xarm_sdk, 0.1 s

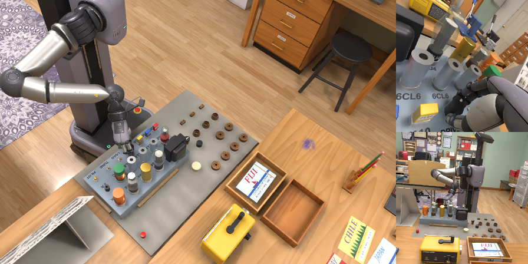R 388 -360 88, 20 4 -98, 50 -86 6, 17, tips 13 24 104, 20 54 106, 5 52 105, -8 36 47. Base. Camera 777 -835 1089, -17 54 -82, 89 44 11
arm.set_servo_cartesian([388.3, -360.4, 88.0, 176.2, -11.3, 30.8])
arm.set_gripper_position(176)
arm.move_thumb(12.6, 24.1, 104.3)
arm.move_index(20.2, 54.4, 106.0)
arm.move_middle(4.6, 52.3, 105.3)
arm.move_ring(-8.3, 36.0, 47.2)
base.move(0.0, 0.0, 0.0)

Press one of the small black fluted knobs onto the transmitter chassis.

arm.set_servo_cartesian([388.7, -359.9, 83.5, 176.3, -11.3, 30.8])
arm.set_gripper_position(20)
arm.move_thumb(13.6, 37.1, 100.3)
arm.move_index(19.2, 45.4, 103.0)
arm.move_middle(4.6, 46.3, 103.2)
arm.move_ring(-8.3, 36.0, 47.1)
base.move(-0.1, -0.2, 0.0)
